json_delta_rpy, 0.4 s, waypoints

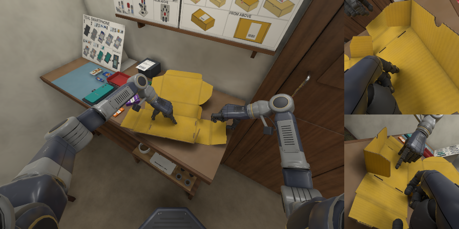R 486 -215 64, 9 24 -97, 30 92 26, 29, tips 16 16 107, 16 78 107, 6 44 74, -10 40 66, -21 39 60. L 551 41 12, 1 1 -100, 22 98 1, 71, tips 15 12 122, 15 -105 124, 6 -43 74, -10 -40 66, -21 -39 59. Base. Head 0 50. Camera 113 5 587, 64 0 -77, 0 -100 0

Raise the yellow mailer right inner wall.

{"right": {"position": {"x": -6.3, "y": -23.2, "z": -45.9}, "rotation": {"roll": 0.7, "pitch": 0.0, "yaw": 0.4}, "grip": 0.30, "thumb": {"thumb_x": 0.1, "thumb_y": -0.3, "thumb_z": -0.1}, "index": {"index_x": 0.0, "index_y": 0.0, "index_z": -0.1}, "middle": {"middle_x": 0.0, "middle_y": 0.0, "middle_z": 0.1}, "ring": {"ring_x": -0.1, "ring_y": 0.0, "ring_z": 0.2}, "little": {"little_x": 0.7, "little_y": 0.0, "little_z": -0.3}}, "left": {"position": {"x": -3.4, "y": -1.2, "z": -13.0}, "rotation": {"roll": -0.2, "pitch": 0.6, "yaw": -0.7}, "grip": 0.59, "thumb": {"thumb_x": -1.7, "thumb_y": -6.9, "thumb_z": 1.0}, "index": {"index_x": 3.2, "index_y": -4.3, "index_z": -1.7}, "middle": {"middle_x": 0.0, "middle_y": -0.2, "middle_z": 0.7}, "ring": {"ring_x": -0.1, "ring_y": -0.8, "ring_z": -0.3}, "little": {"little_x": 0.3, "little_y": 0.0, "little_z": 0.0}}, "base": {"forward": 0.0, "left": -0.1, "turn_left": 0.0}}
